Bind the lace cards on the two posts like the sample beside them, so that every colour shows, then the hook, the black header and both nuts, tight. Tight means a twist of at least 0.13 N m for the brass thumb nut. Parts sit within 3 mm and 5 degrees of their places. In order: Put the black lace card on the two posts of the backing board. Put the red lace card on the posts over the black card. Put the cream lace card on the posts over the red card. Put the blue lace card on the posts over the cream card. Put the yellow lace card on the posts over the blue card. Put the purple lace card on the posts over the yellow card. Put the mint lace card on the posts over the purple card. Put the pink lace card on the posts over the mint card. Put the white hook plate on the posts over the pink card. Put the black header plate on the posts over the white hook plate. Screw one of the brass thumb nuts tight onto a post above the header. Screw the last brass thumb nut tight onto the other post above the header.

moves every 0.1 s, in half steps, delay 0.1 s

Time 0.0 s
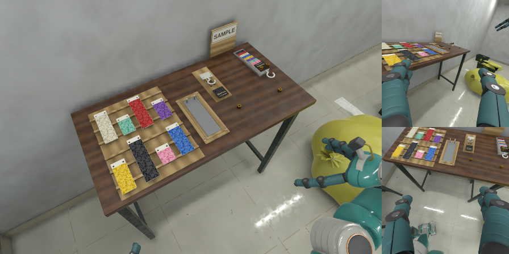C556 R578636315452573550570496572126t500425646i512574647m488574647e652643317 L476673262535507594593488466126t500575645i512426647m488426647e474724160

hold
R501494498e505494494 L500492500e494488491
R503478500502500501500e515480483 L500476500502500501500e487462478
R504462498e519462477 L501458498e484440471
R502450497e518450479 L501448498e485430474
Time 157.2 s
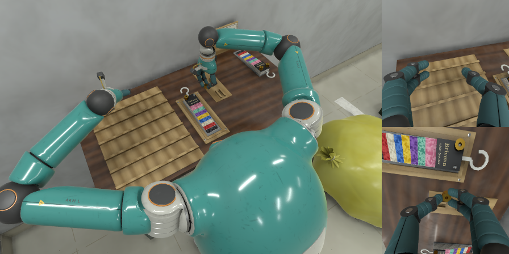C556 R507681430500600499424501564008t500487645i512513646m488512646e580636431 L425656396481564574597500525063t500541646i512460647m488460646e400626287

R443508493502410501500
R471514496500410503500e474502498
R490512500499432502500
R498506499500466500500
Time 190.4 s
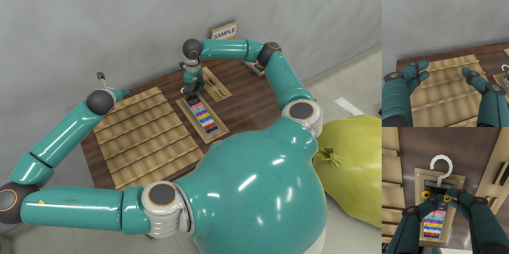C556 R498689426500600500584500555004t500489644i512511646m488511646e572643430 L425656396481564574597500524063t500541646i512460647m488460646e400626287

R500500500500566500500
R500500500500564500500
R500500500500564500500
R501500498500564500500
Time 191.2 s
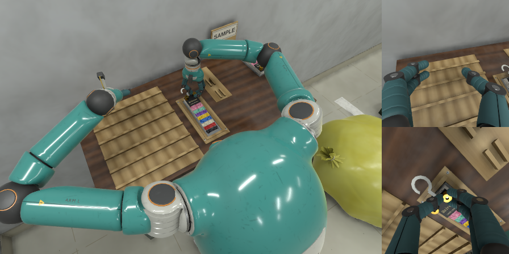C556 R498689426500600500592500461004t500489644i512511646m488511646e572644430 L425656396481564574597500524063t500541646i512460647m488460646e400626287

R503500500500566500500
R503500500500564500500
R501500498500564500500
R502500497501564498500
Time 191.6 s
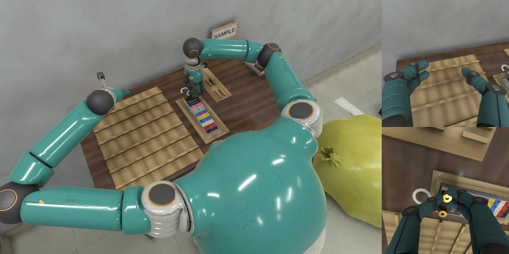C556 R498689427500600500563500422004t500489645i512511646m488511646e572644430 L425656396481564574597500524063t500541646i512460647m488460646e400626287

R502500497501564498500
R501500498500564500500
R503500500500566500500
R504500498502566501500
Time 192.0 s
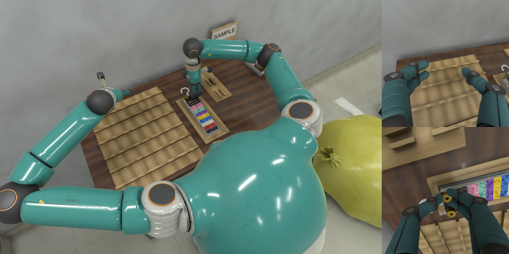C556 R499689427500600500520500402004t500489645i512510646m488511646e572644430 L425656396481564574597500524063t500541646i512460647m488460646e400626287

R502500497502564501500
R501500498500560500500
R501500498500538500500
R500500500500486500500
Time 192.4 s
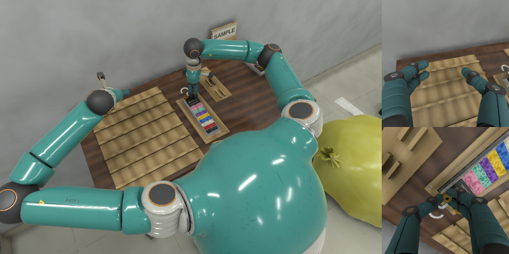C556 R499689427500600500480500402004t500489645i512510646m488511646e572645430 L425656396481564574597500524063t500541646i512460647m488460646e400626287

hold
hold
hold
hold
R501498498500496500500t500517492i500487494m500486494
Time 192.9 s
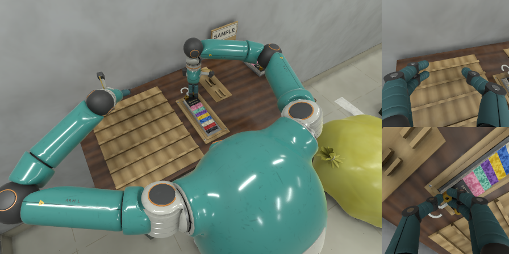C556 R499689427500600500491500400004t500489645i512510646m488511646e572644430 L425656396481564574597500524063t500541646i512460647m488460646e400626287

R501498498500492500500t500504499i500497499m500497499
R500498500500488500500t500499500i500501500m500501500
R500498500500478500500t500498500i500502500m500502500
R498496499500442500500t500497499i500503499m500503499
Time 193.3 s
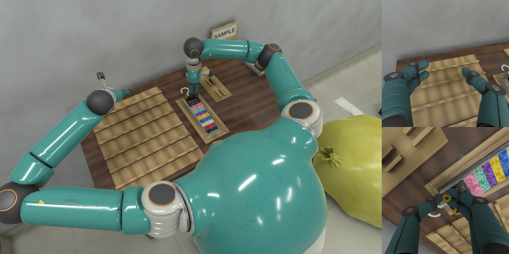C556 R499689427500600500501500400009t500486645i512513646m488513647e572644430 L425656396481564574597500524063t500541646i512460647m488460646e400626287

R498496499500404500500t500496499i500505499m500506499
R498498499500386500500t500494500i500506500m500507500
R498504499500388500500t500496501i500504501m500505501
R498504499500430500500
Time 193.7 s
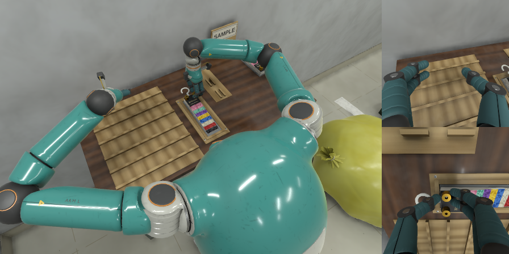C556 R499689426500600500570500429021t500481645i512518646m488519646e572644430 L425656396481564574597500524063t500541646i512460647m488460646e400626287

R498502499500474500500
hold
hold
R500498500500504500500t500505500i500496500m500495500
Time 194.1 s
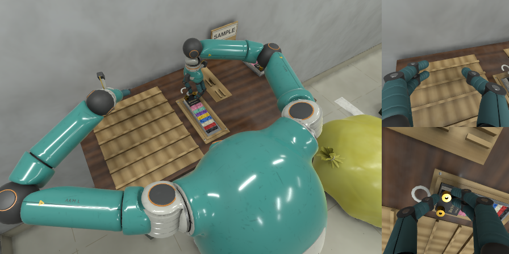C556 R498689426500600500578500438022t500480646i512519647m488520647e572644430 L425656396481564574597500524063t500541646i512460647m488460646e400626287

Rt500506500i500495500m500494500
R500500500500504500500t500506500i500495500m500494500
Rt500506500i500495500m500494500
Rt500503500i500495500m500494500
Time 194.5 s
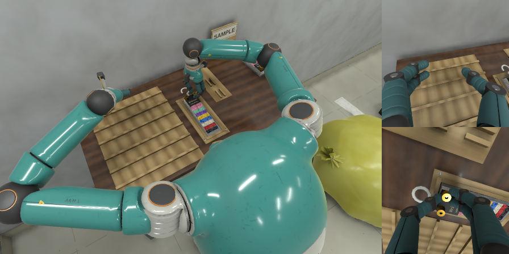C556 R498689426500600500576500436011t500486646i512514647m488514647e572644430 L425656396481564574597500524063t500541646i512460647m488460646e400626287

Rt500500499i500499500m500494500
R500500500500502500500t500507497i500495498m500495498
R500500500500504500500t500518491i500487494m500488494
R499500502500512500500t500523489i500484493m500486492
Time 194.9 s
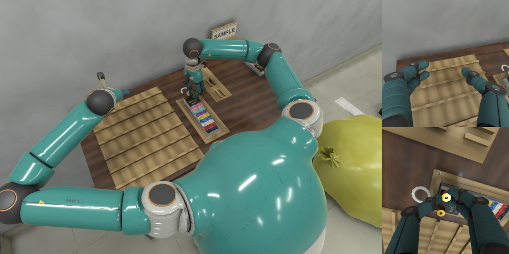C556 R498689426500600500575500434007t500487645i512513647m488510647e572644430 L425656396481564574597500524063t500541646i512460647m488460646e400626287

R500500500500520500500
R500500500502528501500t500520490m500487494
R500500500502532501500i500484493
R501500498500536500500t500522489i500481492m500488495
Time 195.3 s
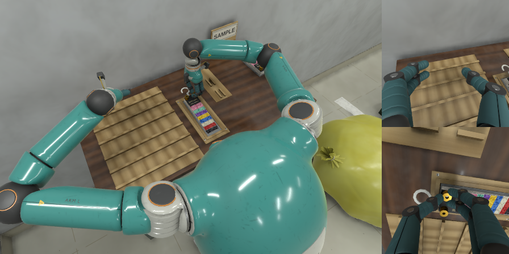C556 R498689427500600501562501421004t500489645i512513646m488508645e572644430 L425656396481564574597500524063t500541646i512460647m488460646e400626287

R501500498500534500500t500524486i500479490m500486493
R501500498500526500500t500527484i500478489m500484492
R500500500500496500500m500483492
hold
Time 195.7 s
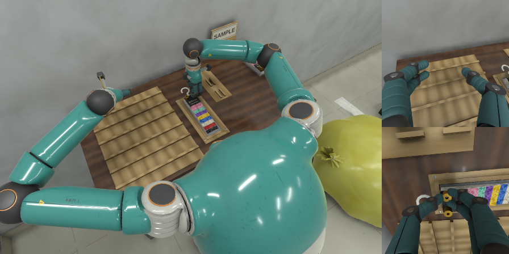C556 R498689427500600500550500414004t500489645i512512646m488509646e572644430 L425656396481564574597500524063t500541646i512460647m488460646e400626287

hold
hold
hold
R501500498500496500500t500521489i500483492m500487494
R501500498500492500500t500507497i500494498m500495498
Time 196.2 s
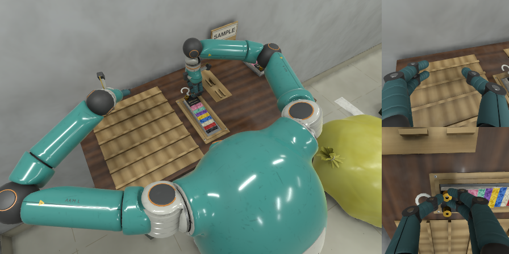C556 R498689427500600500553500415004t500489645i512512646m488508645e572644430 L425656396481564574597500524063t500541646i512460647m488460646e400626287

R500498500t500499500i500501500m500501500
R500496500t500498500i500502500m500502500
R500488500t500497500i500503500m500503500
R500478500t500497500i500503500m500504500e502476501
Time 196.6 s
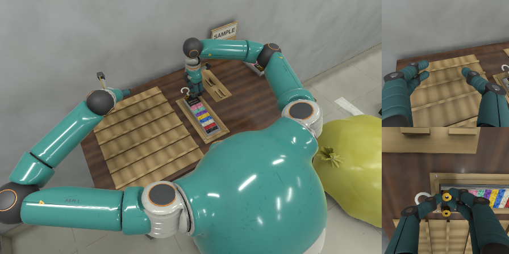C556 R498688426500600500556500417011t500485645i512516647m488511646e572644430 L425656396481564574597500524063t500541646i512460647m488460646e400626287

R500464500t500488499i500511499m500515500e502458501
R502452504502498501500t500481500i500519500m500522501e500458500
R509444514505486504500t500475500i500525500m500527501e514458501
R517442527512474507500t500481500m500520500e533450499
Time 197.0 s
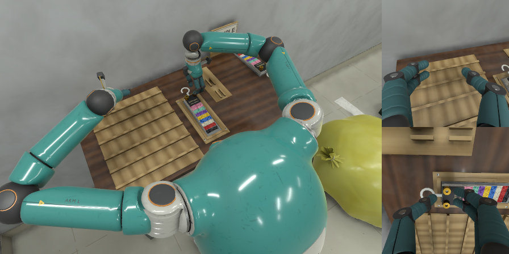C556 R499678428499600502559503419047t500467646i512532647m488531647e573635430 L425656396481564574597500524063t500541646i512460647m488460646e400626287

R525450543520458510500e550456500
R531456553526446512500
R534466555532440511500m500502500
R533462557534440511500
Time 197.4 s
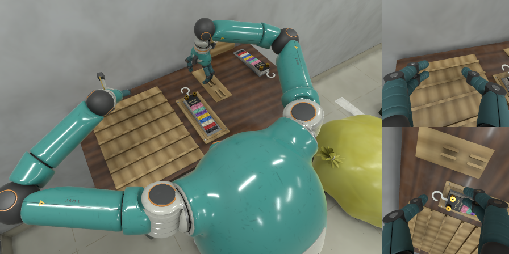C556 R505668439487597519583521449069t500456645i512543647m488542646e586628430 L425656396481564574597500524063t500541646i512460647m488460646e400626287

R533466557536442504500
R533468557539444501500
R533474559540444500500
R537482562541446498500
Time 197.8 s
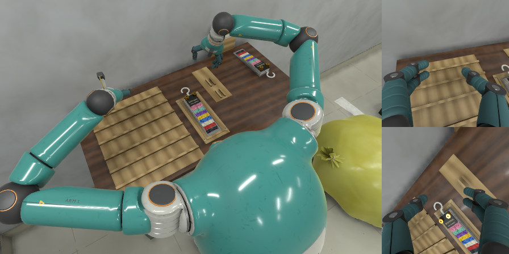C556 R513661452473589537595531496069t500456645i512543647m488543647e601626427 L425656396481564574597500524063t500541646i512460647m488460646e400626287

R538486563545448493500
R537488562548450493500
R532490558549452491500
R529492551548456488500
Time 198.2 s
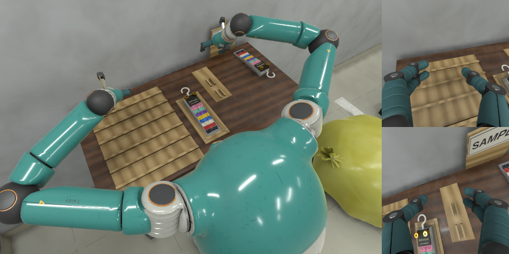C556 R520658465461575554590518540069t500456645i512543647m488543647e616626421 L425656396481564574597500524063t500541646i512460647m488460646e400626287

R525494541541464488500
R517496530530476490500
R508498516516488495500
hold
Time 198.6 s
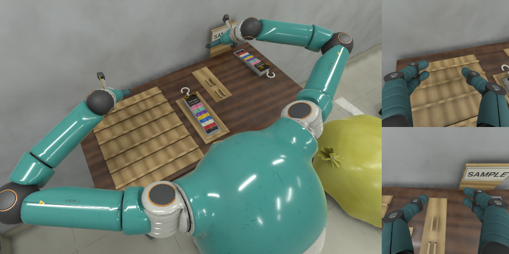C556 R524656472455564562581500559069t500456645i512543647m488543647e623625417 L425656396481564574597500524063t500541646i512460647m488460646e400626287

hold
hold
hold
hold
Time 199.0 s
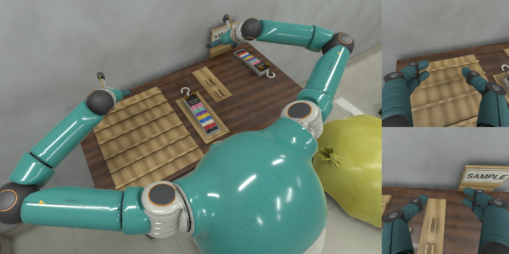C556 R524656472455564562581500559069t500456645i512543647m488543647e623625417 L425656396481564574597500524063t500541646i512460647m488460646e400626287

hold
hold
hold
hold
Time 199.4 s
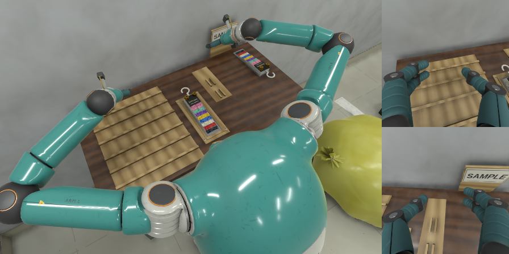C556 R524656472455564562581500559069t500456645i512543647m488543647e623625417 L425656396481564574597500524063t500541646i512460647m488460646e400626287

done
